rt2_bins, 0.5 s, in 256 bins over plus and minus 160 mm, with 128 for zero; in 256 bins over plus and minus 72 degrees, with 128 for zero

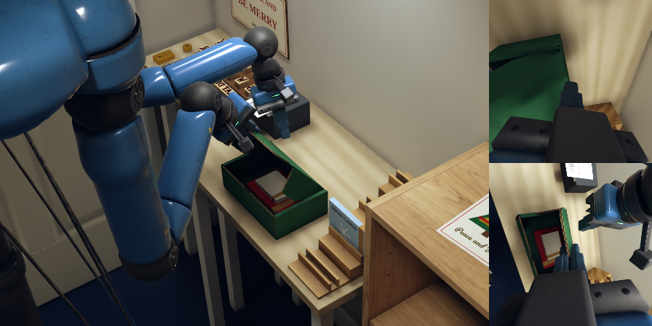R 496 2 209, 63 17 -76, 78 -10 62, 7. L 607 22 133, 5 -22 -97, 89 -43 14, 0. Base. Camera -327 -1095 1284, 45 62 -65, 77 -64 -7

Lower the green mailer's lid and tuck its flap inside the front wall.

0 126 129 125 126 117 128 236 114 91 112 128 143 155 255 128 128 128
